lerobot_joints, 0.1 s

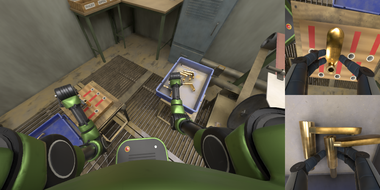R joints 8 21 80 -16 -67 -153, 643 -325 502, -4 3 -100, -84 54 4, 24, tips 0 -24 144, 12 17 147, -12 18 147. L joints 26 6 125 -15 -95 -160, 451 427 640, 1 -3 -100, 62 78 -2, 28, tips 0 24 145, 12 -22 146, -12 -21 146. Torso joints 292. Base. Head -4 58. Camera 101 -4 1284, 53 -4 -85, -7 -100 0
{"right_j1.pos": 8.0, "right_j2.pos": 21.5, "right_j3.pos": 79.8, "right_j4.pos": -16.1, "right_j5.pos": -67.2, "right_j6.pos": -153.2, "right_grip.pos": 19, "right_thumb_x.pos": 0.0, "right_thumb_y.pos": -23.7, "right_thumb_z.pos": 144.5, "right_index_x.pos": 11.5, "right_index_y.pos": 17.2, "right_index_z.pos": 146.7, "right_middle_x.pos": -11.5, "right_middle_y.pos": 17.5, "right_middle_z.pos": 146.5, "left_j1.pos": 25.8, "left_j2.pos": 6.3, "left_j3.pos": 125.5, "left_j4.pos": -15.0, "left_j5.pos": -94.9, "left_j6.pos": -160.1, "left_grip.pos": 23, "left_thumb_x.pos": 0.0, "left_thumb_y.pos": 23.7, "left_thumb_z.pos": 145.1, "left_index_x.pos": 11.5, "left_index_y.pos": -22.5, "left_index_z.pos": 146.3, "left_middle_x.pos": -11.5, "left_middle_y.pos": -21.2, "left_middle_z.pos": 145.8, "t1.pos": 292.2, "forward.pos": 0.0, "left.pos": 0.0, "turn_left.pos": 0.0, "pan.pos": -4.0, "tilt.pos": 58.0}

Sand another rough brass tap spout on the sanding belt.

{"right_j1.pos": 8.1, "right_j2.pos": 21.6, "right_j3.pos": 79.3, "right_j4.pos": -15.9, "right_j5.pos": -67.0, "right_j6.pos": -153.4, "right_grip.pos": 5, "right_thumb_x.pos": 0.0, "right_thumb_y.pos": -6.7, "right_thumb_z.pos": 138.5, "right_index_x.pos": 11.5, "right_index_y.pos": 1.2, "right_index_z.pos": 140.7, "right_middle_x.pos": -11.5, "right_middle_y.pos": 4.5, "right_middle_z.pos": 141.6, "left_j1.pos": 25.8, "left_j2.pos": 5.8, "left_j3.pos": 124.8, "left_j4.pos": -15.1, "left_j5.pos": -93.8, "left_j6.pos": -159.8, "left_grip.pos": 10, "left_thumb_x.pos": 0.0, "left_thumb_y.pos": 6.9, "left_thumb_z.pos": 139.6, "left_index_x.pos": 11.5, "left_index_y.pos": -7.1, "left_index_z.pos": 141.3, "left_middle_x.pos": -11.5, "left_middle_y.pos": -5.9, "left_middle_z.pos": 140.9, "t1.pos": 292.3, "forward.pos": 0.0, "left.pos": 0.0, "turn_left.pos": 0.0, "pan.pos": -4.1, "tilt.pos": 58.0}
